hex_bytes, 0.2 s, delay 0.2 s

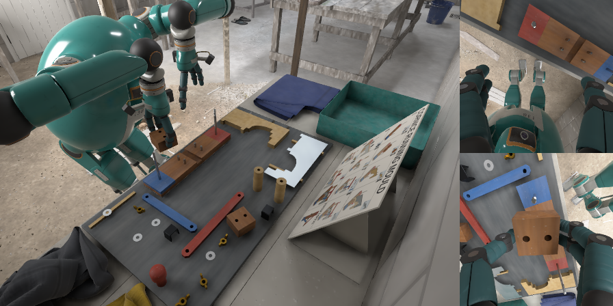R -193 500 619, -1 100 -1, -60 0 80, 49, tips 0 -33 145, 12 34 146, -12 34 146. L -134 477 817, 0 100 0, -24 0 -97, 126, tips 0 75 145, 12 -74 147, -12 -74 147. Base. Camera 686, -1 67 74, 100 2 0

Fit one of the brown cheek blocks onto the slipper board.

71B82A97E8088066EBB9C800800800800800800800800800800800800800800800000800800800800800800800800800800800800
